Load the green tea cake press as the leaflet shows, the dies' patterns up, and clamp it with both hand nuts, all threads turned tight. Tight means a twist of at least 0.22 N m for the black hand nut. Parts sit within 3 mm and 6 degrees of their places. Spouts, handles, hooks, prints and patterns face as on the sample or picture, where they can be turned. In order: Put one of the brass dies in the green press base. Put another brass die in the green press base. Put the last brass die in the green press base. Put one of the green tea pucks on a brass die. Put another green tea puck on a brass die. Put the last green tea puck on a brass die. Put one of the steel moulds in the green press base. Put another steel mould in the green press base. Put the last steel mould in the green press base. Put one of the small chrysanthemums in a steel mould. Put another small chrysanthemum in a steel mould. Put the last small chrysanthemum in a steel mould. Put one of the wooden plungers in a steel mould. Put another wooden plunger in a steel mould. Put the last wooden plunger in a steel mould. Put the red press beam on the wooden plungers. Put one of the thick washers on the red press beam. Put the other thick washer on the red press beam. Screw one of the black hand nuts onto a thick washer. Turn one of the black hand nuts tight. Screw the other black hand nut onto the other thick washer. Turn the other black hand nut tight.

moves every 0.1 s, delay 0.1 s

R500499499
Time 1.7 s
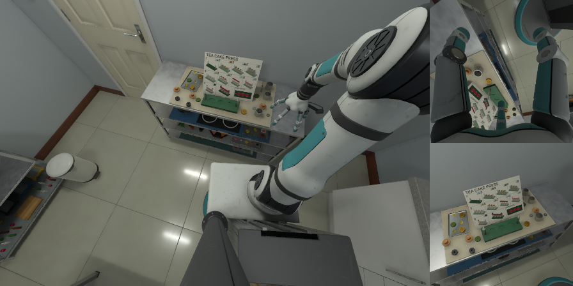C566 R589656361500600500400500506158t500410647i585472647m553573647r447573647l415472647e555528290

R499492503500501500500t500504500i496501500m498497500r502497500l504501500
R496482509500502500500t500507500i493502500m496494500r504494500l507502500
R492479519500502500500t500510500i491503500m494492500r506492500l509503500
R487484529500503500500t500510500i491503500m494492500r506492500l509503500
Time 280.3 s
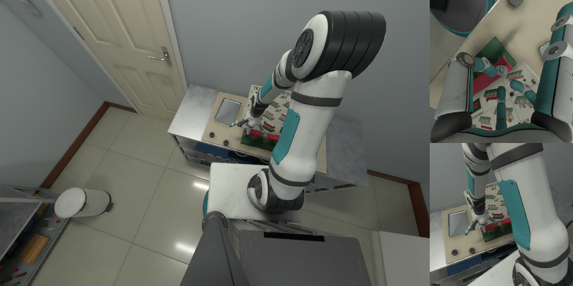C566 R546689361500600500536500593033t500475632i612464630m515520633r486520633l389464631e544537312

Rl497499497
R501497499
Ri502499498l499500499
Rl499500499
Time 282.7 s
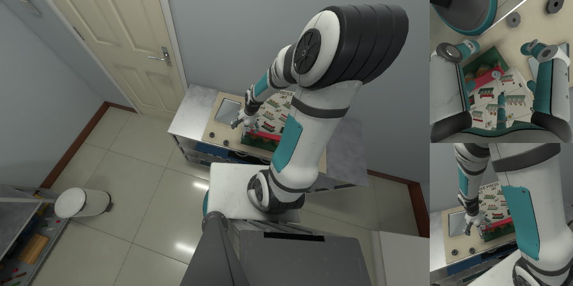C566 R536681358500600500522500598114t500431646i560481646m537551647r463551647l440480647e540532303

R488507494500495501500t500508500i489504500m493490500r507490500l511504500
R489508494500495501500t500508500i489504500m493490500r507490500l511503500
R489508494500495500500t500509500i489503500m493490500r507490500l511503500
R489508494500495500500t500509500i489503500m493490500r507490500l511504500
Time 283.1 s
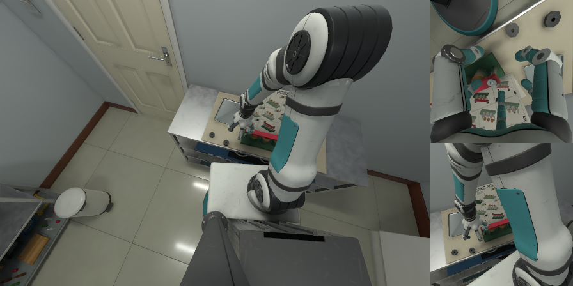C566 R530685355500600500513500599086t500443647i546486647m528539647r472539647l454485647e536533305

R489509495500495500500t500510500i489503500m493490500r507490500l512504500
R489509495500496500500t500510500i489504500m493491500r507491500l512504500
R489510495500496501500t500511500i495501500m497496500r503496500l505501500
R490510494500495501500t500511500i495501500m497496500r503496500l505501500
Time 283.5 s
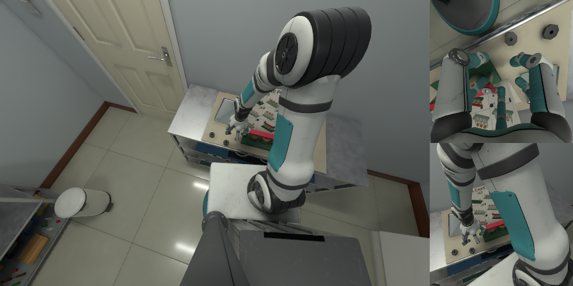C566 R525689353500600500507500600061t500455647i534489647m521529647r480528647l467489647e533536308

R490510494500495500500t500511500i497501500r501498500
R490510495501495500500t500501500i496502499m497496499r503496499l505502499
R491511496501495500500t500504498i491503497m495492497r505492497l509503497
R491511495500495500500t500502500i499500500m500500499r499500500l500501500
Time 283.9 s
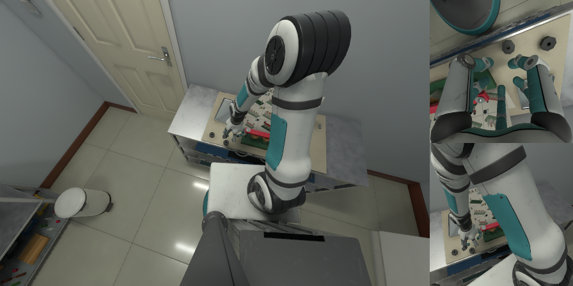C566 R521693352500600500500500600051t500463647i531490646m519526646r482526646l470490646e531537310

R491511495500495501500t500502500i500500501m499500500r499500500l499500500
R491511496500495501500t500503499i497501499m498498499r502498499l502501499
R492512496500496500500t500501501i502499501m502502502r499502501l497499501
R493512496500496500500t500501500i501500500m501500500r500501500l499500500
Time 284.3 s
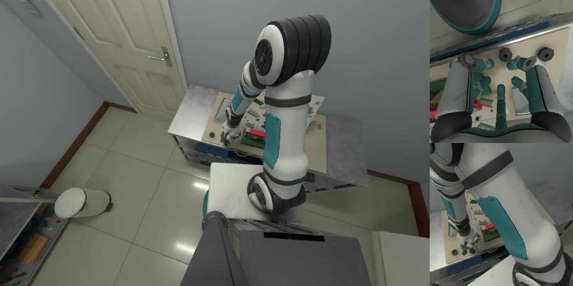C566 R516699350500600500492500600044t500467646i527491645m516523645r483523645l473491645e526541315

R494513497500495500500t500503500i497501499m498497499r502497499l503501499
R495513497500495500500t500501501i502499501m501502501r499502501l498499501
R496513497500496501500t500500501m502503501
R498512498501496501500i504499501
